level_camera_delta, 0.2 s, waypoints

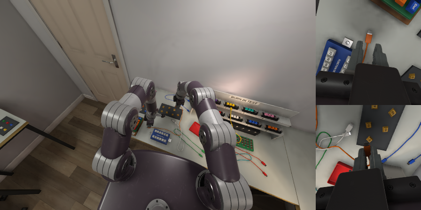R 157 755 534, -3 100 0, -4 -1 100, 11. L -66 837 416, -13 99 1, 5 0 100, 23. Base. Camera 901, 0 81 59, 100 0 0

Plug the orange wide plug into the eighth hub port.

R500500500500500500489 L500536500500502500500 B500500500
